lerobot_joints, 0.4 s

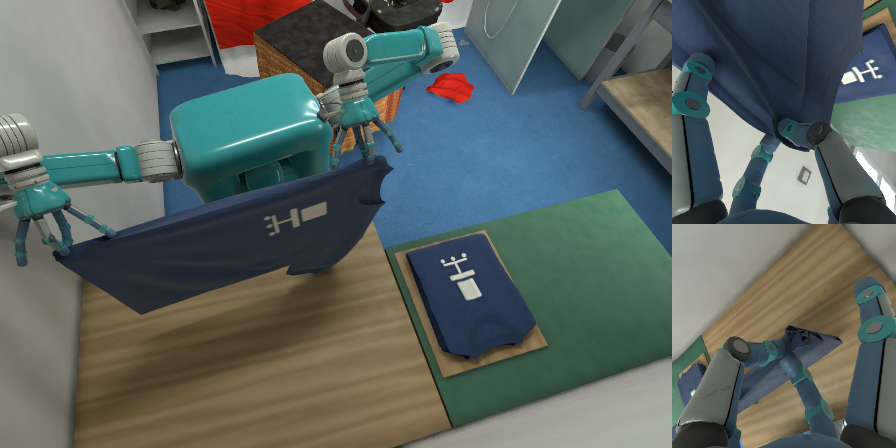R joints 147 111 -84 114 -74 103 38, 334 -436 489, 65 -5 -76, -76 4 -65, 0, tips 0 -8 121, 75 0 122, 0 4 119, -84 0 118. L joints 138 73 -72 116 -73 94 -108, 373 183 489, 66 -4 -75, -75 6 -66, 1, tips 0 2 122, 75 0 122, 0 -12 124, -75 0 122. Torso joints 371. Base. Camera 837 -105 1132, -46 21 -86, 41 91 0
{"right_j1.pos": 146.5, "right_j2.pos": 110.9, "right_j3.pos": -84.4, "right_j4.pos": 113.9, "right_j5.pos": -74.0, "right_j6.pos": 102.8, "right_j7.pos": 37.7, "right_grip.pos": 0, "right_thumb_x.pos": 0.0, "right_thumb_y.pos": -8.0, "right_thumb_z.pos": 120.7, "right_index_x.pos": 75.5, "right_index_y.pos": 0.0, "right_index_z.pos": 121.7, "right_middle_x.pos": 0.0, "right_middle_y.pos": 4.1, "right_middle_z.pos": 118.7, "right_ring_x.pos": -83.5, "right_ring_y.pos": 0.0, "right_ring_z.pos": 118.4, "left_j1.pos": 138.3, "left_j2.pos": 73.3, "left_j3.pos": -72.1, "left_j4.pos": 115.9, "left_j5.pos": -73.3, "left_j6.pos": 94.4, "left_j7.pos": -108.1, "left_grip.pos": 1, "left_thumb_x.pos": 0.0, "left_thumb_y.pos": 2.3, "left_thumb_z.pos": 122.3, "left_index_x.pos": 75.3, "left_index_y.pos": 0.0, "left_index_z.pos": 121.7, "left_middle_x.pos": 0.0, "left_middle_y.pos": -12.4, "left_middle_z.pos": 123.7, "left_ring_x.pos": -75.5, "left_ring_y.pos": 0.0, "left_ring_z.pos": 121.9, "t1.pos": 371.4, "forward.pos": 0.0, "left.pos": 0.0, "turn_left.pos": 0.0}

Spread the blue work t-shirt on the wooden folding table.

{"right_j1.pos": 142.5, "right_j2.pos": 110.3, "right_j3.pos": -86.6, "right_j4.pos": 113.6, "right_j5.pos": -76.0, "right_j6.pos": 97.5, "right_j7.pos": 36.7, "right_grip.pos": 0, "right_thumb_x.pos": 0.0, "right_thumb_y.pos": 17.8, "right_thumb_z.pos": 98.8, "right_index_x.pos": 75.8, "right_index_y.pos": 0.0, "right_index_z.pos": 122.0, "right_middle_x.pos": 0.0, "right_middle_y.pos": -27.5, "right_middle_z.pos": 87.4, "right_ring_x.pos": -83.6, "right_ring_y.pos": 0.0, "right_ring_z.pos": 118.4, "left_j1.pos": 134.5, "left_j2.pos": 72.0, "left_j3.pos": -73.5, "left_j4.pos": 114.8, "left_j5.pos": -76.4, "left_j6.pos": 91.9, "left_j7.pos": -109.4, "left_grip.pos": 0, "left_thumb_x.pos": 0.0, "left_thumb_y.pos": -26.5, "left_thumb_z.pos": 95.4, "left_index_x.pos": 75.1, "left_index_y.pos": 0.0, "left_index_z.pos": 121.8, "left_middle_x.pos": 0.0, "left_middle_y.pos": 30.1, "left_middle_z.pos": 81.3, "left_ring_x.pos": -75.6, "left_ring_y.pos": 0.0, "left_ring_z.pos": 121.7, "t1.pos": 371.5, "forward.pos": 0.0, "left.pos": 0.0, "turn_left.pos": 0.0}
